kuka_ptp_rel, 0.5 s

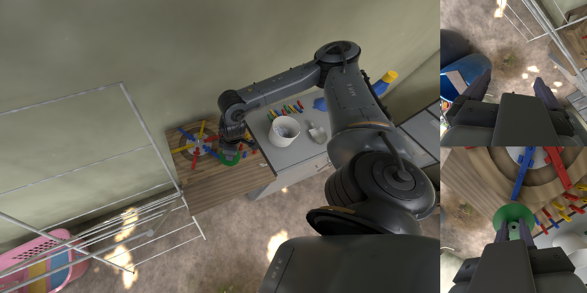R joints 84 70 -104 124 -74 -13 116, 346 -335 174, 0 0 -100, 44 -90 0, 24. L joints 167 46 -126 128 -82 53 159, 320 250 554, 0 0 -100, 0 -100 0, 94. Torso joints 529. Base. Head -55 62. Camera 197 -53 836, 27 -39 -88, -82 -58 0

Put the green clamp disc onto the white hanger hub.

R: PTP_REL {A1 0.47, A2 -16.40, A3 2.84, A4 -27.45, A5 -0.34, A6 7.71, A7 -9.89}
R: GRIP(0.8)
L: PTP_REL {A1 -0.34, A2 0.30, A3 0.01, A4 0.53, A5 0.43, A6 -0.49, A7 0.59}
SET_torso({t1 3.8})
